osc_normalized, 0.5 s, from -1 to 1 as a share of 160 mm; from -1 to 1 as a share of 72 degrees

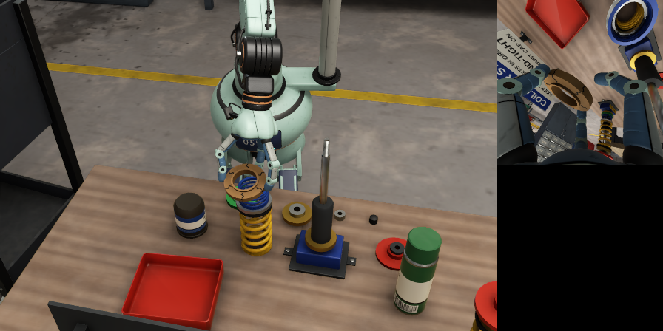R 543 29 317, 37 -9 -92, -19 97 -16, 80, tips 0 -58 147, 29 17 145, -44 29 147. Base. Camera 1410 129 1097, -75 -9 -65, -8 100 -4

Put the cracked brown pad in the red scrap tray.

[0.237, -0.503, -0.492, 0.056, 0.142, -0.105, 0.08, 0.000, 0.000, 0.000, 0.000, 0.000, 0.000, 0.000, 0.000, 0.000, 0.000, 0.000, 0.000]
